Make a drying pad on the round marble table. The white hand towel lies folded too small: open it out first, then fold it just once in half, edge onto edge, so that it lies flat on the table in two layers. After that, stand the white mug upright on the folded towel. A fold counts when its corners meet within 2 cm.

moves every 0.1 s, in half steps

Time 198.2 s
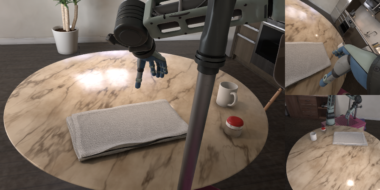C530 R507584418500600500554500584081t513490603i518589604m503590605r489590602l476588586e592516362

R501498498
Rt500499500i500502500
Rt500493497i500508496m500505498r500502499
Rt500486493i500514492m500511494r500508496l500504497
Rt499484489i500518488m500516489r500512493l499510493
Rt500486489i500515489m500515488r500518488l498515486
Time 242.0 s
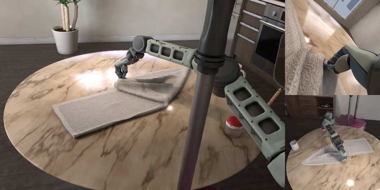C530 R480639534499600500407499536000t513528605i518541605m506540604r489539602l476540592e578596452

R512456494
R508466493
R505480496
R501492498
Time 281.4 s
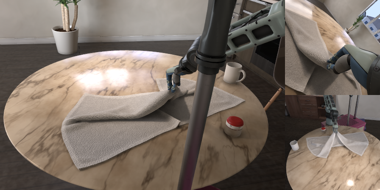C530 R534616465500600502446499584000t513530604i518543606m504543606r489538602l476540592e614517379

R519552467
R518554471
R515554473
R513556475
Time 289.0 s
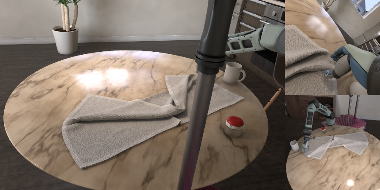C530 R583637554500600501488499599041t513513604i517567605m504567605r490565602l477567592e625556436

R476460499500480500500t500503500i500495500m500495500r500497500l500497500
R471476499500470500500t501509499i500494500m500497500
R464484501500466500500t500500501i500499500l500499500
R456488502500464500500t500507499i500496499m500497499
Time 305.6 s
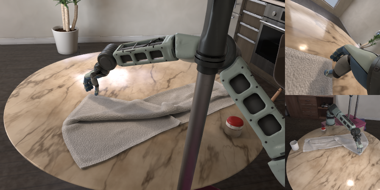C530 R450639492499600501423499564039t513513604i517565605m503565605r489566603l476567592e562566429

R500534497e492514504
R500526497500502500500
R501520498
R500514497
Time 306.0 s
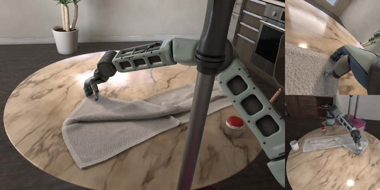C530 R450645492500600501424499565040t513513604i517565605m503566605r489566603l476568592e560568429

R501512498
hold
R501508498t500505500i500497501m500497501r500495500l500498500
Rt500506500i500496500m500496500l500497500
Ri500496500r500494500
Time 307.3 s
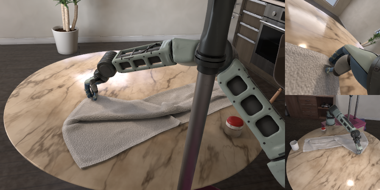C530 R450645492499600501424499565019t512521605i517553605m503553605r489548602l476556592e560568429

Rt501507500i500495500m500496501r500494500l500494500
Rt501507499i500495500m500495500r500494500l501493499
Rt500508499i500495500m500495500r500494500l501493500
Rt500507499i500494500m500495500r500495499l500494500
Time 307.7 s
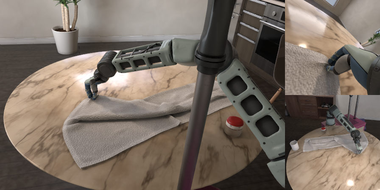C530 R450645492499600501424499565009t512526605i517548606m504547605r489541603l477549592e560568429

Rt500506500i500494500m500496501l500495500
Rt501506500i500493499m500496500l500494500
R502510497t501506500i500493498m500495500l500494500
Rt501504499m500495500
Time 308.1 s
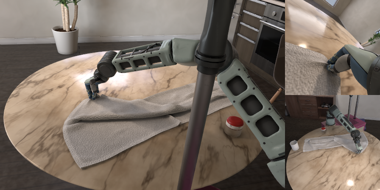C530 R450645492499600501424499565001t512529606i518543606m503542606r489538602l476541592e560568429

Rt501505499i500497499m500497500
Rt502518494i499490496m500497498
Rt504531487i498484493m501494496
R502508497t506539478i497479489m501491494
R503494492
R504476488
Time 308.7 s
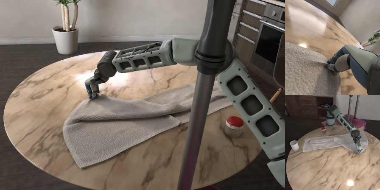C530 R450644492500600501424499565000t511532605i518541605m503542605r489538602l477540592e560568429

R505458486
R505450486
R504458488
R503468490
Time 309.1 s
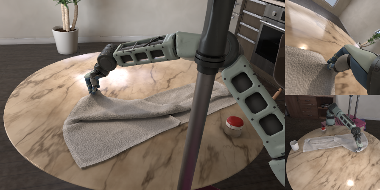C530 R451637489500600501424499565000t511532605i518541605m503542605r489538602l477540592e562563427

R502482494
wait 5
R500496497
hold
hold
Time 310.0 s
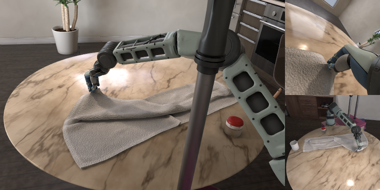C530 R451634489500600501424499565000t511532605i518542605m503542605r489538602l477540592e563562426

hold
R497476488500508500500
R492454477500516500500
R489432465500524500500
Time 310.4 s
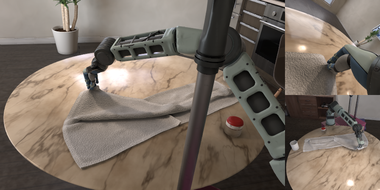C530 R450629486500600500428499570000t511532605i518541605m503542605r489538602l477540592e561559423

R488422456500530500500
R488420442501534498500
R495428432501534498500
R500434418500534500500
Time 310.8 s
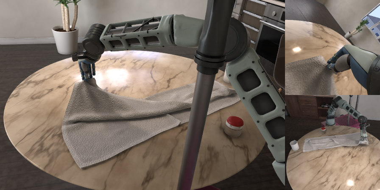C530 R448611472500600500450499587000t511532605i518541605m503542605r489538602l477540592e557549408

R505442415500536500500e495456432
R509456410501536498500e497462436
R511466407501536498500
R513482411500534500500
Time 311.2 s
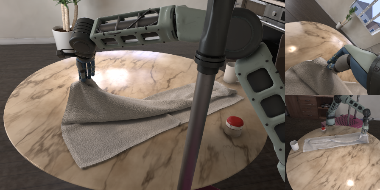C530 R450603455500600501472499596000t511532605i518541605m503542605r489538602l477540592e556540393

R516496410500534500500t507536480
R519514413501536498500
R519526413501536498500
R521536414500536500500
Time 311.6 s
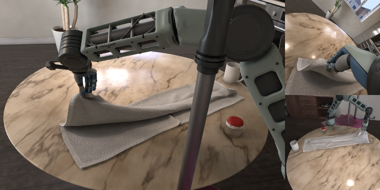C530 R455607434500600501502499600000t510533605i518541605m503543605r489538602l477540592e555535381

R524542421500534500500
R519544430500530500500
R516544445500524500500
R513546455498520499500m502489494
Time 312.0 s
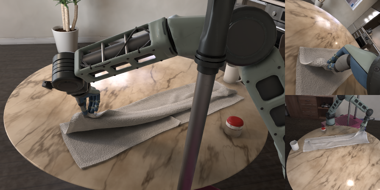C530 R459618420500600501523499597000t510533605i518541605m503543605r489538602l477540592e552535375

R511548458498516499500
R510550465500514500500
R509552467500516500500m503489495
R510554470500516500500
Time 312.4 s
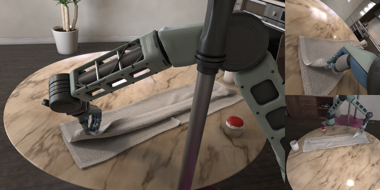C530 R461629413500600501535499594000t510534604i518541605m503543606r489538602l477540592e548537373

R508552472500514500500
R506546475500512500500
R504532481500510500500i496480489
R504516488m499487493
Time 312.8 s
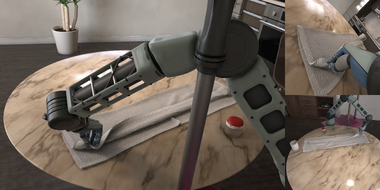C530 R462638408500600501542499591000t511534604i519541605m505544606r489538602l477540592e543540372

hold
R501498498
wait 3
R498506499
R497514498
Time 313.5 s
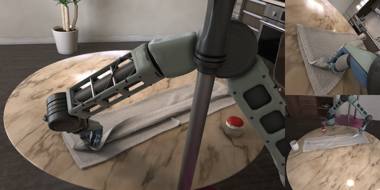C530 R462639408500600501543499590000t511534604i519541605m505544606r489538602l477540592e543541372

R495514496
R495512496
Rt505523488i497489495m499494496r499506501l499505501
R500502500t502500498i499507500m499508499r499512501l498515501
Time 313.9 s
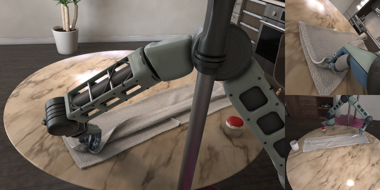C530 R461642408500600501543499590000t511534604i520541605m505544606r489539602l476540592e541542372

Rt501484501i498519501m498515500r500522501l499524500
Rt502481500i497522500m499513499r501515500l501517499
Rt502481500i498519498m499516499r501508499
Rt501492499i499508499m499513499r501506499l502504499
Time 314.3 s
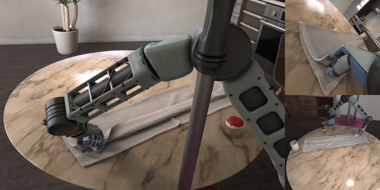C530 R461642408500600501543499590030t513517604i518561605m503558604r489558602l476561592e541542372

Rt500499500i500501500m499511500
R501494498i500498501
R501476498t500508500i500499500m500501501r500499500l500499500
R501454498t501515497i500496499m501496500l500498500
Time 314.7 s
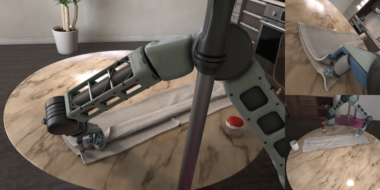C530 R461641408500600501543499590037t513516604i518563605m503567604r490563602l477564592e542541372

R503438502t502522494i500492498m501492500
R506436509500498500500t499494501i500500501m500496501r500501500l500501500
R517450525500490500500i500503501m500499501l500502500
R528464540500480500500
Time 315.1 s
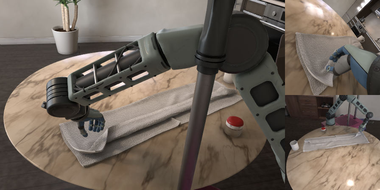C530 R462629410500600501541499591021t513527603i518559605m503562605r490561602l477563592e548537372

R541480560500470500500
R548492573500466500500
R552496578500466500500
R554496579500464500500
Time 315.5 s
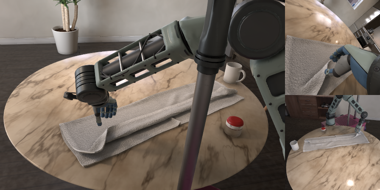C530 R471626424500600501520499598033t512517605i518562605m503562605r490562602l477564592e560530375

R556498579500464500500
R556500576500464500500
R558504577500464500500
R559510575500466500500
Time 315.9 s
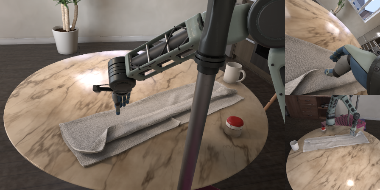C530 R485626444501600501488499599033t512517605i518562605m503562605r490562602l477564592e571526380

R563514576500466503500
R566516576500466503500
R569520575500468500500
R568524570500468500500
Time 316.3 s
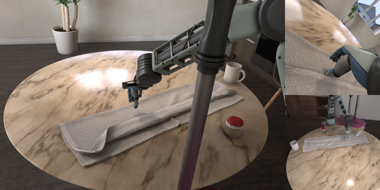C530 R499630461500600501463499593033t512517605i518562605m503562605r490562602l477564592e581525387

R563524566500470500500
R555520557500474500500
R544516545500480500500
R529508528502486501500
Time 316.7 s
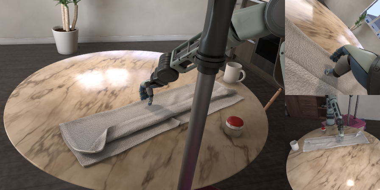C530 R511635474500600501446500584033t512517605i518562605m503562605r490562602l477564592e590527397

R515504513
R505500504500498500500
hold
hold
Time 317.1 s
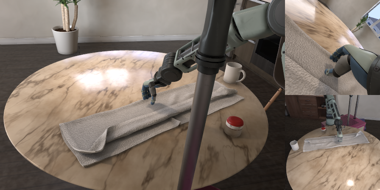C530 R513636476500600501443499582033t512517605i518562605m503562605r490562602l477564592e592528399

R500498497
hold
hold
R500500497
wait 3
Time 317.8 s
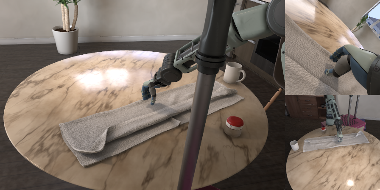C530 R513636476500600501443499582033t512517605i518562605m503562605r490562602l477564592e592528399

R500514497
R501528496
R501532496
R502526494
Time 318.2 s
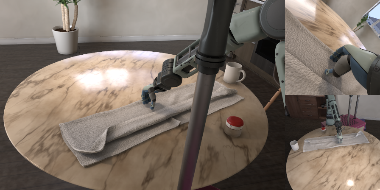C530 R513642476500600501443499582033t512517605i518562605m503562605r490562602l477564592e588529399

R511516481
R522504467
R528496458
R529498454t501500500
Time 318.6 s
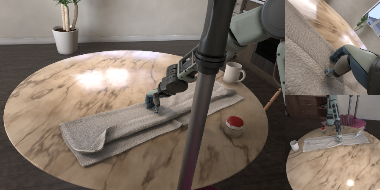C530 R518644469500600501443499582033t512517605i518562605m503562605r490562602l477564592e586526393

R530498452
R530498455t501499500
R530498455
R530500452
